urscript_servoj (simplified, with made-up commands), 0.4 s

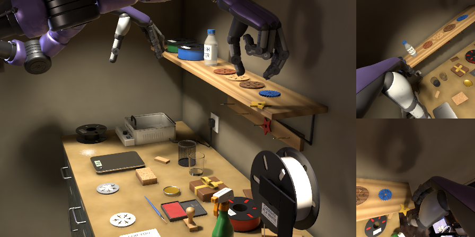R joints 108 18 -99 48 -110 84 -112, 1055 -363 565, 0 0 -100, 77 -64 0, 57, tips 26 40 217, 42 123 220, 11 123 219, -17 70 116, -37 68 105. L joints 65 22 -31 98 34 -109 33, 864 272 499, 0 0 -100, -100 0 0, 168, tips 26 18 216, 37 -182 218, 7 -183 219, -22 -184 213, -49 -181 180. Torso joints 615. Camera 377 -1530 873, 33 89 -33, 94 -35 0
right: servoj([1.8925, 0.3206, -1.7314, 0.8354, -1.9172, 1.4748, -1.9505])
right: rq_move(169)
right: set_thumb([0.026, 0.040, 0.217])
right: set_index([0.042, 0.123, 0.220])
right: set_middle([0.011, 0.123, 0.219])
right: set_ring([-0.017, 0.070, 0.116])
right: set_little([-0.037, 0.068, 0.105])
left: servoj([1.1363, 0.3914, -0.5428, 1.7033, 0.5852, -1.8956, 0.5839])
left: rq_move(0)
left: set_thumb([0.026, 0.018, 0.216])
left: set_index([0.037, -0.182, 0.218])
left: set_middle([0.007, -0.183, 0.219])
left: set_ring([-0.022, -0.184, 0.213])
left: set_little([-0.049, -0.181, 0.180])
set_torso([0.615])

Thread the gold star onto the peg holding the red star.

right: servoj([1.8596, 0.3131, -1.7385, 0.8070, -1.9259, 1.4387, -1.9543])
right: set_thumb([0.026, 0.040, 0.218])
right: set_index([0.041, 0.123, 0.219])
